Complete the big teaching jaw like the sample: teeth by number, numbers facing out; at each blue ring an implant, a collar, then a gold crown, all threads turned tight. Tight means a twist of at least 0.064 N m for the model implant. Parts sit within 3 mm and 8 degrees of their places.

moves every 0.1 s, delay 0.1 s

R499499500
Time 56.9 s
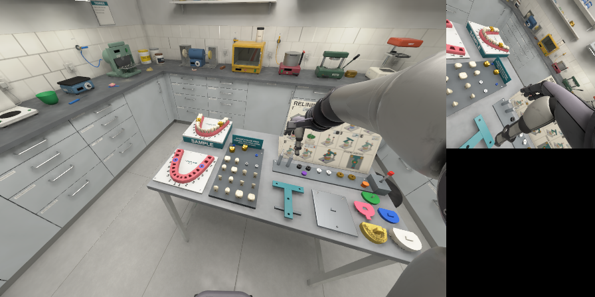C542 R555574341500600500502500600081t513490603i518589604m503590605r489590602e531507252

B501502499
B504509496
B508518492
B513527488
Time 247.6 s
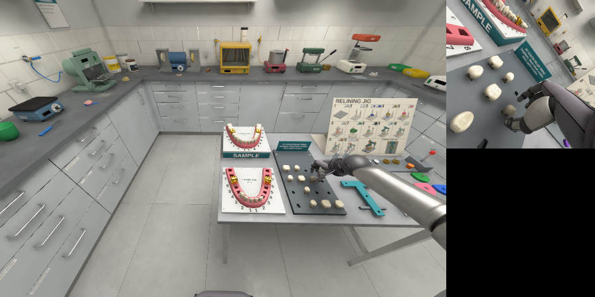C542 R600630350500600499502501600023t513515604i513564605m505536562r492534555e605569255

R498510500t500504500i500495500
R498506499t500504500i500495500
R499503499t500504500i500495500
Rt500504500i500495500
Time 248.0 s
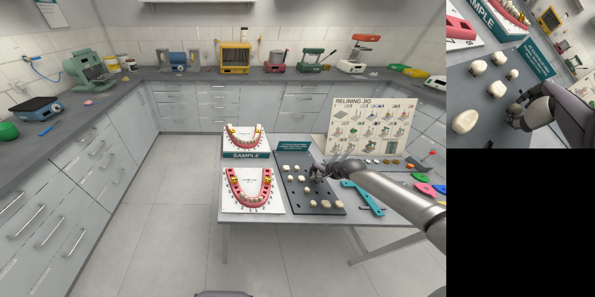C542 R600634350500600500502500600016t513519604i513558605m505536562r492534555e605570256

Rt500504500i500495500
Rt499504500i500494500
Rt499500500i500498500
R499497499t500505499i501493498
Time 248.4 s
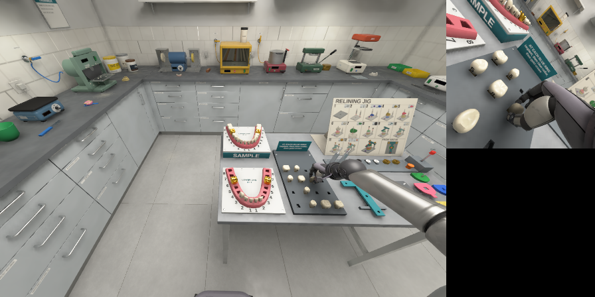C542 R600635350500600500502500600010t513522605i513554606m505536562r492534555e605570256

R499494499t501511497i502488496m500500497r500500498
R499485499t502515496i503485495
R499476499500499500500i502486495r500500497
R498466499500495500500t501515496i502485495m500500497
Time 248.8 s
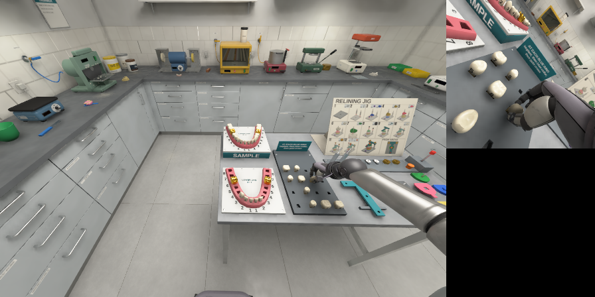C542 R600633350500600500502500600009t513523604i513553606m505537560r492534554e605569255

R494460498500490500500r500500498
R478464493500484500500m500500497r500500498
R461472486500479500500m500500497r500500498
R446483480500476500500
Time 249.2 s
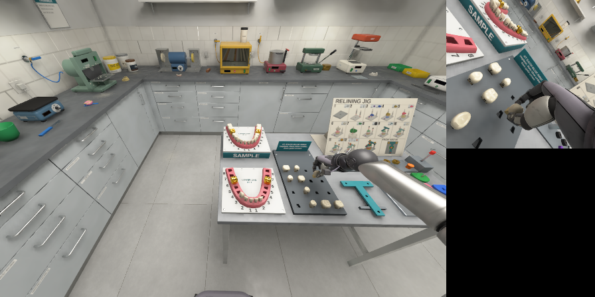C542 R598622350500600500493500600008t513524605i513552606m506537557r492534551e606568253

R439491477500476500500m500500498r500500498
R436496476500476500500
R435499476500477500500t502515496m500501498r500501498
R435500476500477500500
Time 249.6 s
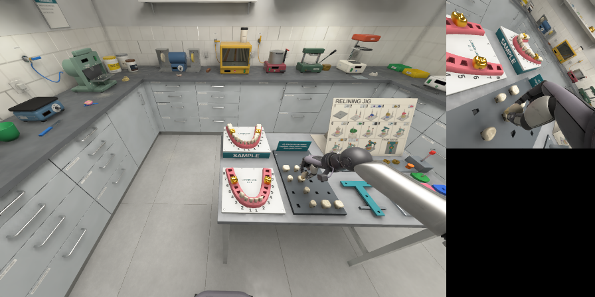C541 R579618343500600500466500594008t513524605i513552606m506537554r492534549e607568250

R434499476500477500500
R434499476500477500500
R436501477500477500500r499501499e495496515
R442508479500476501500
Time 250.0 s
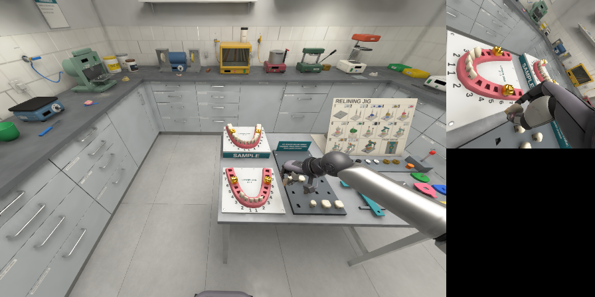C541 R558618335501600500443500582009t513524605i513552606m506538553r492535548e606567251

R451517482499477501500
R467524488500482501500
R482526493500489500500
R493520497500495500500
